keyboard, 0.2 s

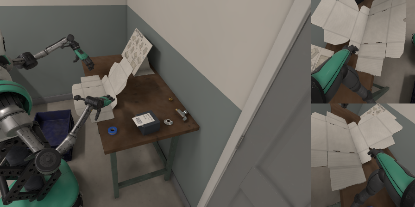R -260 814 915, -4 98 18, 24 -17 96, 96, tips 15 -36 106, 21 130 107, 4 130 108, -12 131 104, -31 125 83. L -511 791 1381, -9 100 4, -88 -10 46, 96, tips 15 36 107, 21 -130 107, 4 -131 108, -13 -131 105, -30 -123 85. Base. Camera 1771, 5 63 78, 100 -8 0

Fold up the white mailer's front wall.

L> thumb 1 0 0 B -5 5 -1.6
